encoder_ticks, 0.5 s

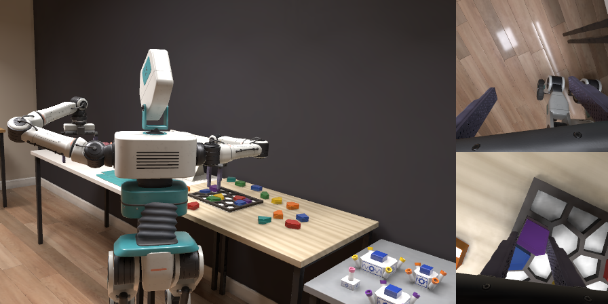R joints 90 68 -90 103 -90 90 -99, 441 -366 45, 0 0 -100, -71 -70 0, 52. L joints 142 72 -111 121 -61 106 -115, 320 320 227, 0 0 -100, 24 -97 0, 128. Torso joints 281. Base. Camera -1645 178 656, 94 -28 -19, -27 -96 5
3067,2824,1027,3223,1020,3069,918,52,3665,2866,787,3430,1350,3257,737,128,281,0,0,2048

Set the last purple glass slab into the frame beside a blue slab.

3054,2824,1022,3223,1011,3055,919,44,3665,2867,787,3430,1350,3258,737,128,281,0,0,2048
